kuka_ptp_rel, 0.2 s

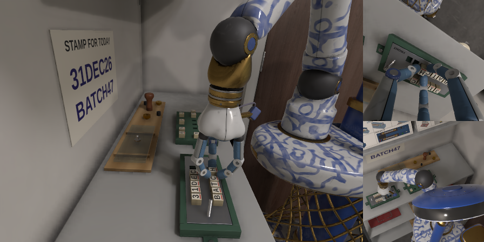R joints -40 24 -4 108 2 48 -55, 408 264 45, 1 0 -100, -1 100 0, 17, tips 0 -16 147, 14 8 147, -14 9 147. Torso joints 479. Base. Camera 492 611 307, -3 -91 -40, -100 0 5

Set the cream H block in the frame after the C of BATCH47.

PTP_REL {A1 0.04, A2 0.21, A3 0.02, A4 -0.01, A5 0.01, A6 -0.20, A7 -0.02}
GRIP(1.9)
